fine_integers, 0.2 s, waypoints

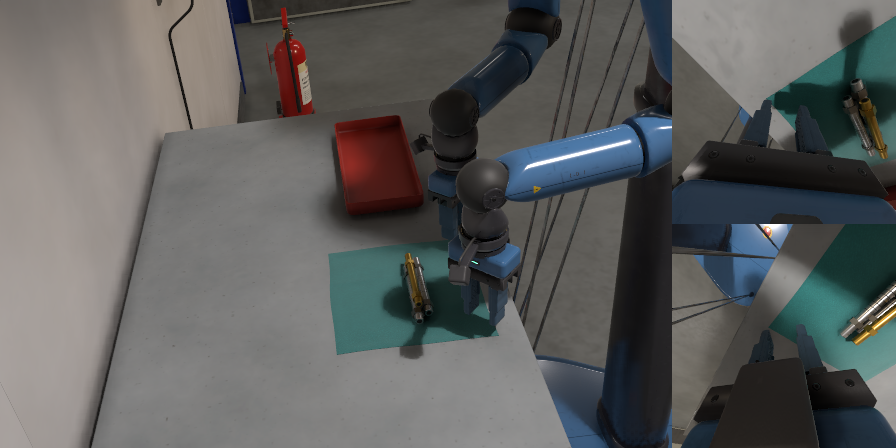R 260 22 39, 0 0 -100, 71 71 0, 34. L 260 243 39, 0 0 -100, 71 -70 0, 35. Base. Camera 452 1141 847, 1 -82 -57, -99 6 -11
26040,2178,3884,-11979,-29041,-20,3435,25977,24348,3941,28977,12068,-86,3452,0,0,0

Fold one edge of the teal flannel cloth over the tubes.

26096,2193,3523,-11998,-29031,-26,3443,26064,24422,3682,28978,12066,-86,3396,-7,0,2
